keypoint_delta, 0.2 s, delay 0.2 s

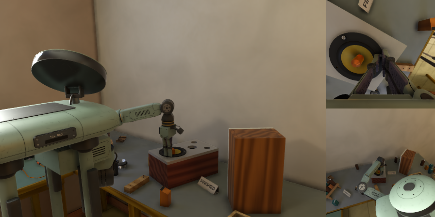R 14 528 1358, 0 100 0, -52 0 -86, 6. Base. Camera 701, -1 21 98, 100 3 0

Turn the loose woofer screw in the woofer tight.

R505500503506500481493500522 B500500500
